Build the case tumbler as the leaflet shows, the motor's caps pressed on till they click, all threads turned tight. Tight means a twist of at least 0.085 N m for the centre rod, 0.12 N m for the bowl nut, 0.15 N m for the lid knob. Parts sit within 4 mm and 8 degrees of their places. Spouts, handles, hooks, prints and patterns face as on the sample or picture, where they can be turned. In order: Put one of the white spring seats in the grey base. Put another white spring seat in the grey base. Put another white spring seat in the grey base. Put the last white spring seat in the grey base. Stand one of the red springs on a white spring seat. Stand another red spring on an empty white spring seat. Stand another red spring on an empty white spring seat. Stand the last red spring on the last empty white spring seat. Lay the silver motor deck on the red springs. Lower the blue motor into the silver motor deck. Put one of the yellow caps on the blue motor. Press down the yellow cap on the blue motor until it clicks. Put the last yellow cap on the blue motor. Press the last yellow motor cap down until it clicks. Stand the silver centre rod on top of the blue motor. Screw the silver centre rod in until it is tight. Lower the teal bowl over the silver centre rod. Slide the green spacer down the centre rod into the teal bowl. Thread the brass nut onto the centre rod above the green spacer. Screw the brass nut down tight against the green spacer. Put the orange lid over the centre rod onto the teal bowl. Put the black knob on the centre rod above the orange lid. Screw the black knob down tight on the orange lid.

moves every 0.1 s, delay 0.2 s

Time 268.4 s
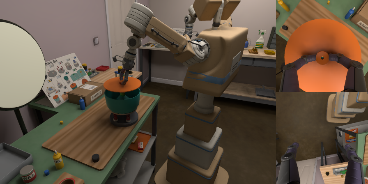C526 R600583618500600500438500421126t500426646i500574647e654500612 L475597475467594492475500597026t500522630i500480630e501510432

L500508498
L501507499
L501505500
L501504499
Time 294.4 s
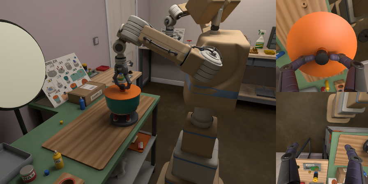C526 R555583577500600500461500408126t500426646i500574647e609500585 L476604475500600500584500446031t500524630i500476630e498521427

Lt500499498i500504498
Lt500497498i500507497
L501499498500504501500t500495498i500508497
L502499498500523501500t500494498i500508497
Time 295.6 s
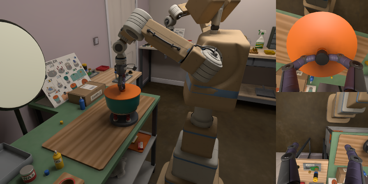C526 R555583577500600500461500408126t500426646i500574647e609500585 L476604475500600500468500405028t500523630i500478630e502515428

L501499499500555500500e500502502
L501499499500556500500e498504501
L501499498500554500500
L501499498500554500500e501500502
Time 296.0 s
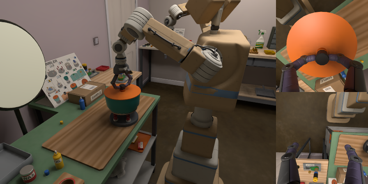C526 R555583577500600500461500408126t500426646i500574647e609500585 L476604475500600500409500459028t500523630i500478630e501515428

L501499499500554500500e499504502
L501499499500556500500e499504502
L501499499500555500500
L501499499500554500500e500502502
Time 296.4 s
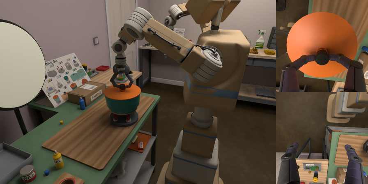C526 R555583577500600500461500408126t500426646i500574647e609500585 L476604475500600500408500539028t500523630i500478630e502515428

L501499499500555500500e498504501
L501499499500555500500e499503501
L501499499500556500500
L501499498500555500500e501500502
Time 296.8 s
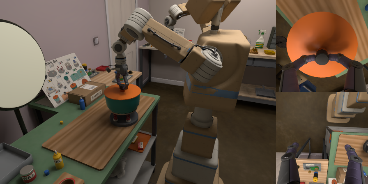C526 R555583577500600500461500408126t500426646i500574647e609500585 L476604475500600500465500594028t500522630i500478630e501515428

L502499499500555500500e499502501
L501499499500554500500e499503501
L501499499500556500500
L501499499500555500500e503498503
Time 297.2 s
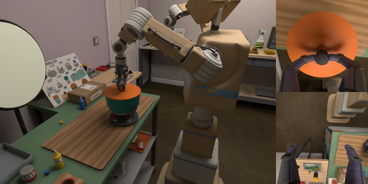C526 R555583577500600500461500408126t500426646i500574647e609500585 L476604475500600500546500589028t500522630i500478630e502515428

L502499498500554500500
L502499498500555500500
L501499499500552500500
L501499499500531499500
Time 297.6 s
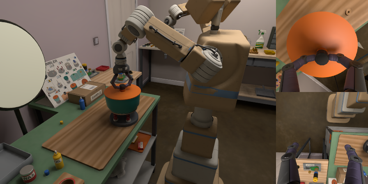C526 R555583577500600500461500408126t500426646i500574647e609500585 L476604475500600500596501526028t500522630i500478630e504512429

hold
hold
L501499498501500500500
hold
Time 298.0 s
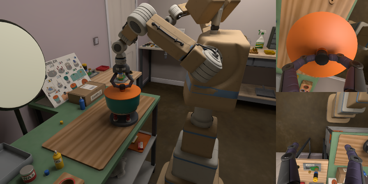C526 R555583577500600500461500408126t500426646i500574647e609500585 L476604475500600500600500499028t500522630i500478630e505511430

hold
Lt500497499i500507497
Lt500499499i500502499
Lt500501500i500499500
L501499499500497500500t500503500i500497500
L501499499500478500500t500503500
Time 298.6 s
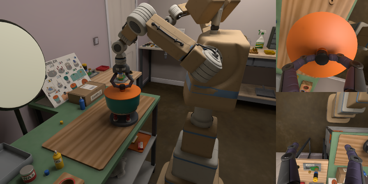C526 R555583577500600500461500408126t500426646i500574647e609500585 L476604475500600500600500499029t500523630i500477630e505511429

L501499498500457500500
L501499498500447500500
L501499498500446500500
L501499498500445500500
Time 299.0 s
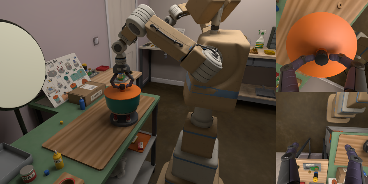C526 R555583577500600500461500408126t500426646i500574647e609500585 L476604475500600500591499541034t500526630i500475630e502513428

L501499498500446500500
L501499499499445500500
L501499499499446500500
L501499498500446500500
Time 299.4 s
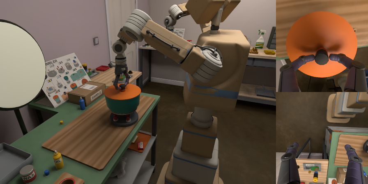C526 R555583577500600500461500408126t500426646i500574647e609500585 L476604475500600500532500595035t500526630i500475630e500518427

L501499498500446501500e498505501
L501499498500445500500e500502503
L501498499500445500500e501501503
L501499498500445500500i500499500e501500503
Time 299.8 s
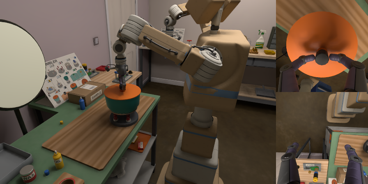C526 R555583577500600500461500408126t500426646i500574647e609500585 L476604475500600500453500588035t500526630i500475630e498520427

L501499498500445500500
L501499498500446500500e500501502
L501499498500446500500e502498503
L501499499500446500500e501501502
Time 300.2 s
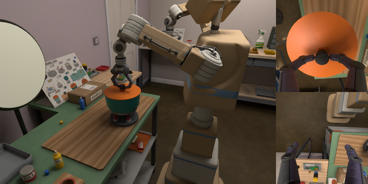C526 R555583577500600500461500408126t500426646i500574647e609500585 L476604475500600500403500525035t500526630i500474630e498520427

L501499499500445500500e500503501
L501499498500444500500e501500502
L501499498500445500500e501500502
L501499498500445500500e500502502
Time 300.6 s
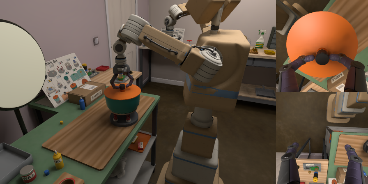C526 R555583577500600500461500408126t500426646i500574647e609500585 L476604475500600500415500447036t500526630i500474630e498520427

L501499498500446500500e500502502
L501499498500446500500e500501502
L501499499500446500500e501501503
L501499499501444500500e500501501
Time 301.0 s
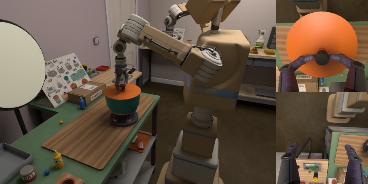C526 R555583577500600500461500408126t500426646i500574647e609500585 L476604475500600500481500402036t500526630i500474630e498520427

L501498498501445500500e500501501
L501498498500445500500e500501502
L501499498500449500500t500495500i500505500
L501499498500469500500
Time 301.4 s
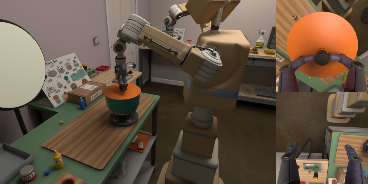C526 R555583577500600500461500408126t500426646i500574647e609500585 L476604475500600500560500420036t500526630i500474630e498520427

L501499498500489500500
Lt500502500i500501500
Lt500500499i500504498
Lt500498499i500505498
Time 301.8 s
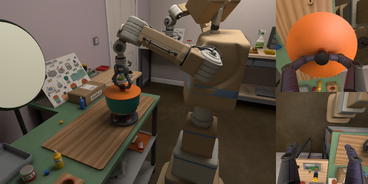C526 R555583577500600500461500408126t500426646i500574647e609500585 L476604475500600500586500449029t500523630i500477631e498521427

L501500498500501500500t500496499i500506498
hold
L501499498500504500500
L501499498500523500500
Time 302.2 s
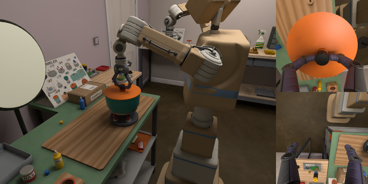C526 R555583577500600500461500408126t500426646i500574647e609500585 L476604475500600500585500448028t500523630i500478630e498521427

L501499498500544500500e506491503
L501499498500552500500
L501499498500554500500
L501499498501555500500
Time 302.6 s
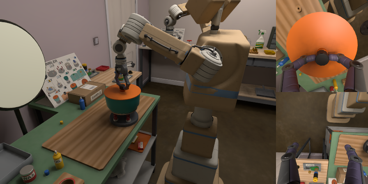C526 R555583577500600500461500408126t500426646i500574647e609500585 L476604475500600499546499411028t500523630i500478630e500518427

L501499498501554500500
L501499499500554500500
L501499499500554500500e502500504
L501499499500555500500e499503502
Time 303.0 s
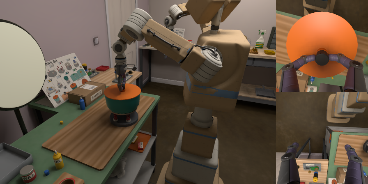C526 R555583577500600500461500408126t500426646i500574647e609500585 L476604475500600500467500406028t500523630i500478630e502515428

L500499499500554500500
L500499499500554500500e500502502
L501499499500555500500
L501499499500555500500e499503501
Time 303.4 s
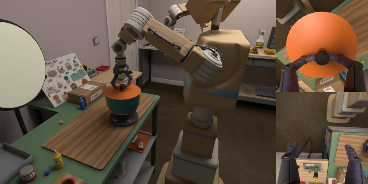C526 R555583577500600500461500408126t500426646i500574647e609500585 L476604475500600500408500460028t500523630i500478630e502515428

L501499499501555500500
L501500499501555500500e499502501
L501499499500556500500e500503502
L501499498500554500500e500502503
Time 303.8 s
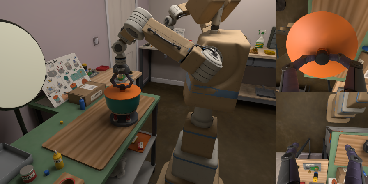C526 R555583577500600500461500408126t500426646i500574647e609500585 L476604475500600500409500540028t500523630i500478630e502515428

L501499499500554500500e500501502
L501499499500555501500e499502502
L501499499500554501500e499503502
L502499499500554500500
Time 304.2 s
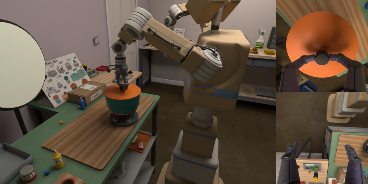C526 R555583577500600500461500408126t500426646i500574647e609499585 L476604475500600500467500594028t500523630i500478630e501515428

L501499498500554500500e501501502
L501499498500555500500e499503501
L501500498500555500500
L502499499500554500500e500501503
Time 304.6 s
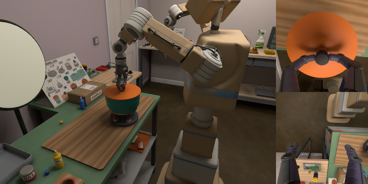C526 R555583577500600500461500408126t500426646i500574647e609500585 L476604475500600500547500588028t500523630i500478630e502515428

L502499498500555500500
L501500498500555500500
L501499498500551500500
L501499498500533500500
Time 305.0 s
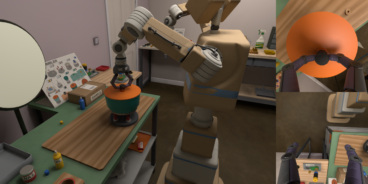C526 R555583577500600500461500408126t500426646i500574647e609500585 L476604475500600500596500527028t500523630i500478630e503513428

hold
hold
hold
hold
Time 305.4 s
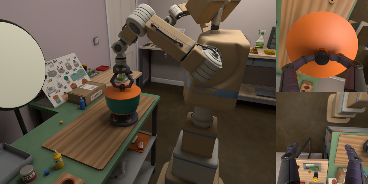C526 R555583577500600500461500408126t500426646i500574647e609500585 L476604475500600500600500498028t500523630i500478630e504511429

Lt500499499i500503499
L501499498500501500500t500500499i500501500
Lt500502500i500498500
L501499499500497500500t500503500i500497500
L501499499500479500500i500498500
L501499499501460500500t500501500
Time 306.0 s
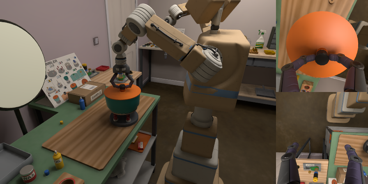C526 R555583577500600500461500408126t500426646i500574647e609500585 L476604475500600500600500499032t500525630i500476631e504512429

L501499498501451500500
L501499498500449500500
L501499498500449500500i500499500
L501499499500450500500
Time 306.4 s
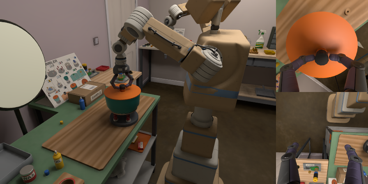C526 R555583577500600500461500408126t500426646i500574647e609500585 L476605475500600500578500562034t500526630i500475631e501515428

L501499498500450500500
L501499498500449500500
L501499498500450500500
L501499498500449500500t500501501e500503504
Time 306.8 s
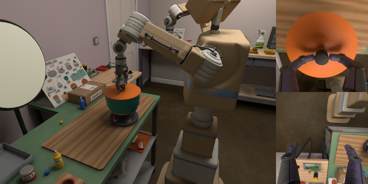C526 R555583577500600500461500408126t500426646i500574647e609500585 L476604475500600500514500599035t500526630i500474631e499519426

L501498499500450500500
L501498499500449500500e501501504
L501499498500449500500e501500503
L501499498500450500500
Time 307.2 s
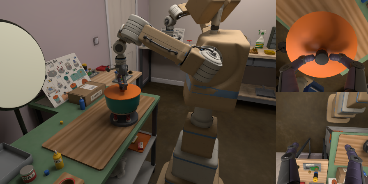C526 R555583577500600500461500408126t500426646i500574647e609500585 L476604475500600500442500581036t500527630i500474631e498520427

L501499498500450500500e500502502
L501499498500449500500e502498503
L501498498500449500500
L501498498500450500500e501501503
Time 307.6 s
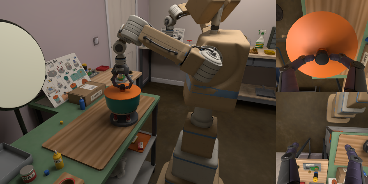C526 R555583577500600500461500408126t500426646i500574647e609500585 L476604475500600500402500519036t500527630i500474631e498520427

L501499499500449500500e501501502
L501499499500449500500e501500503
L501499498500449500500e501500502
L501499498500453500500t500495500i500505500
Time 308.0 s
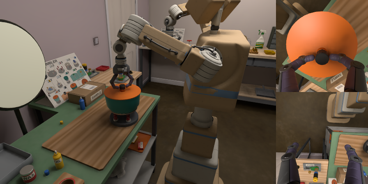C526 R555583577500600500461500408126t500426646i500574647e609500585 L476604475500600500416500446036t500527630i500474631e498520427

L501499498500470500500
Lt500495500i500505500
Lt500501499i500501499
Lt500500498i500504498
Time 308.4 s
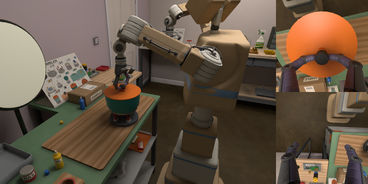C526 R555583577500600500461500408126t500426646i500574647e609500585 L476604475500600500448500415029t500523631i500477631e498521427

Lt500498498i500505497
Li500505498
Lt500497499i500505498
L501499498501504500500e502496501
L501499498501523500500t500497499e504493502
L501498498500543500500
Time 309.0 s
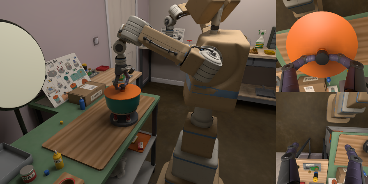C526 R555583577500600500461500408126t500426646i500574647e609500585 L476604475500600500445500416029t500524630i500478630e498520427

L501499498500553500500
L501499499500554500500
L501498498500555500500
L501498498500555500500
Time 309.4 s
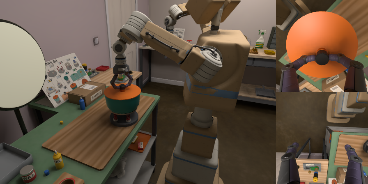C526 R555583577500600500461500408126t500426646i500574647e609500585 L476604475500600500404500473028t500523630i500478630e501517428

L501499499501554500500e501499502
L501499499501554500500e498503501
L501499498500554500500e499503501
L501499499500554500500e500502502
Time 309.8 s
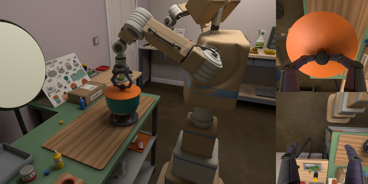C526 R555583577500600500461500408126t500426646i500574647e609500585 L476604475500600500415500552029t500523630i500478630e501515428

L501499499500554500500
L501499498500551500500e500501502
L501499498500532500500
L501499499500512500500
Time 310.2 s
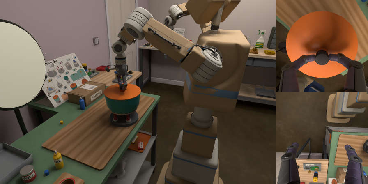C526 R555583577500600500461500408126t500426646i500574647e609500585 L476604475500600500477500597028t500523630i500478630e502515428

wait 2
Lt500496499i500508497
Lt500492497i500514494
Lt500487494i500521489
L501499498501501500500i500522488
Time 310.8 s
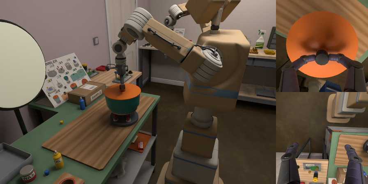C526 R555583577500600500461500408126t500426646i500574647e609500585 L476604475500600500488500599028t500522629i500478630e502515428

L501498498501507500500t500487494i500522488
L501498498500513500500
L501499499500516500500e499504503
L501499499500515501500
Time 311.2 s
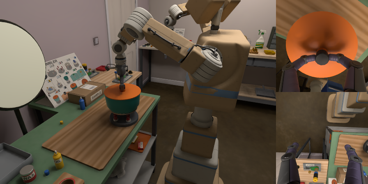C526 R555583577500600500461500408126t500426646i500574647e609500585 L476604475500600500498500600027t500522630i500479630e502514428

L501499498500509500500
L501499499500504500500
hold
hold
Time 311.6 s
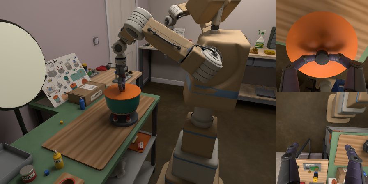C526 R555583577500600500461500408126t500426646i500574647e609500585 L476604475500600500513500599027t500522630i500479630e502515428

L501499498500506500500
L501499498500513500500
L501499499500516500500e500502503
L501499499500515500500
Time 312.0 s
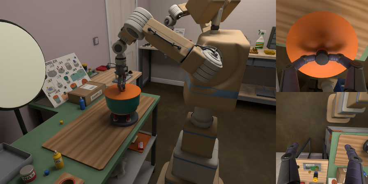C526 R555583577500600500461500408126t500426646i500574647e609500585 L476604475500600500522500598027t500522630i500479630e502514428

L501499498500510500500e498505502
hold
hold
hold
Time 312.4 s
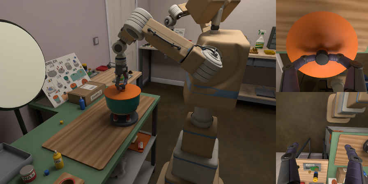C526 R555583577500600500461500408126t500426646i500574647e609500585 L476604475500600500536500593027t500522630i500479630e501515428

L501499499500506500500
L501499499500513500500
L501499499500516501500
L501499498500516501500e499503501
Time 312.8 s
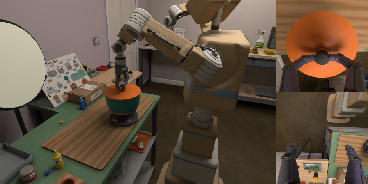C526 R555583577500600500461500408126t500426646i500574647e609500585 L476604475500600500545500590027t500522630i500479630e502515428

L501499498500510500500
hold
hold
L501499499500507500500
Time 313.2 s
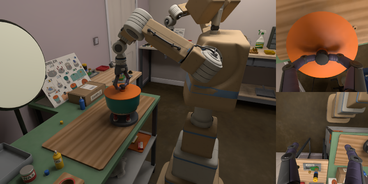C526 R555583577500600500461500408126t500426646i500574647e609500585 L476604475500600500557500582027t500522630i500479630e501515428

L501499499500514500500
L501499499500517500500
L501499498500516500500
L501499498500509500500e498503500
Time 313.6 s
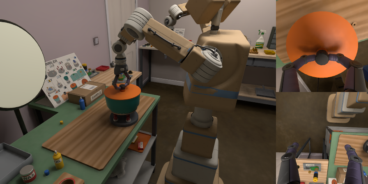C526 R555583577500600500461500408126t500426646i500574647e609500585 L476604475500600500570500572027t500522630i500479630e502514428

hold
hold
L501499499500501501500
hold
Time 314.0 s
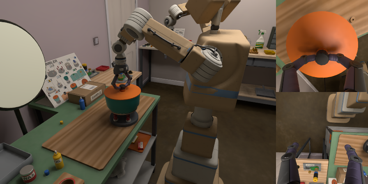C526 R555583577500600500461500408126t500426646i500574647e609500585 L476604475500600500575500566027t500522630i500479630e501515428

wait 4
L502499499
hold
hold
L501499499500507500500
L501499499500514500500
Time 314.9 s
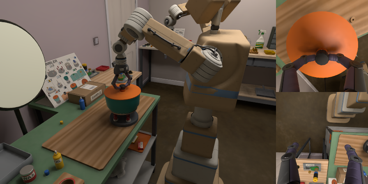C526 R555583577500600500461500408126t500426646i500574647e609500585 L476604475500600500575500566027t500522630i500479630e502515428

L501499499500517500500
L501499499500516500500
L502499499500511500500
hold
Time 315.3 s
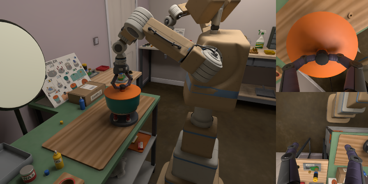C526 R555583577500600500461500408126t500426646i500574647e609500585 L476604475500600500586500551027t500522630i500478630e502514428

L502499498
hold
Lt500490495i500518491
Lt500496499i500507498
Lt500501500i500499500
